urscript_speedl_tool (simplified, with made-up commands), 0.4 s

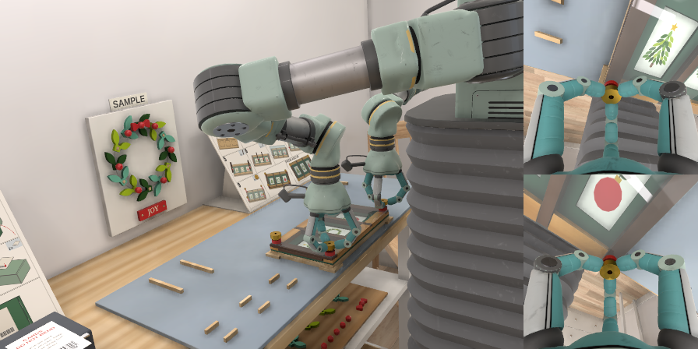R 270 440 1116, 0 100 0, 48 0 87, 20, tips 0 -19 131, 16 7 131, -15 7 131. L 102 437 891, 0 100 0, -20 0 98, 20, tips 0 19 132, 15 -8 132, -16 -8 132. Base. Camera 492, -3 28 96, 100 9 0

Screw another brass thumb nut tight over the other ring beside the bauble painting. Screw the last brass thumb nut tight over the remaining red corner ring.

right: speedl(in_tool([-0.003, -0.004, 0.000, 0.00, 0.00, 2.02]), a=5)
right: rq_move(246)
right: set_thumb([0.000, 0.000, 0.000])
right: set_index([0.000, 0.000, 0.000])
right: set_middle([0.000, 0.000, 0.000])
left: speedl(in_tool([0.001, 0.002, 0.000, -0.01, -0.02, 2.06]), a=5)
left: rq_move(246)
left: set_thumb([0.000, 0.000, 0.000])
left: set_index([0.000, 0.000, 0.000])
left: set_middle([0.000, 0.000, 0.000])
set_base([0.000, 0.000, 0.000])
